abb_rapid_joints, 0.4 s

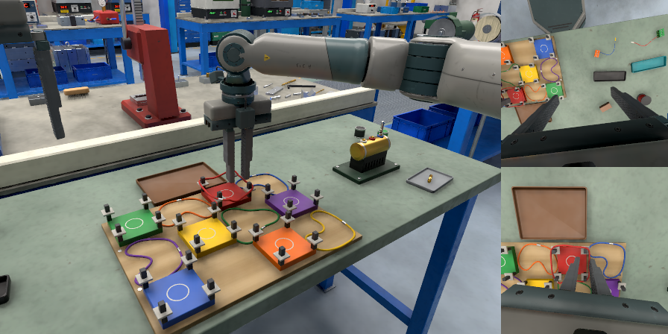R joints 83 31 -83 78 -97 92 55, 712 -214 47, 0 0 -100, -14 -99 0, 24. L joints 89 27 -64 83 86 -115 55, 671 179 231, 0 0 -100, 0 100 0, 128. Torso joints 635. Camera 137 150 415, 73 -51 -46, -56 -83 2
T_ROB_R: MoveAbsJ [83.2,31.5,-82.9,78.4,-96.7,92.0,54.6], vmax, fine, tool0;
T_ROB_R: g_MoveTo 23.8;
T_ROB_L: MoveAbsJ [89.5,27.4,-64.3,83.4,86.2,-115.2,55.0], vmax, fine, tool0;
T_ROB_L: g_MoveTo 128.0;
Set_torso [634.8];

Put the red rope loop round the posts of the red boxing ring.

T_ROB_R: MoveAbsJ [84.4,31.5,-82.4,78.6,-95.8,93.4,54.7], vmax, fine, tool0;
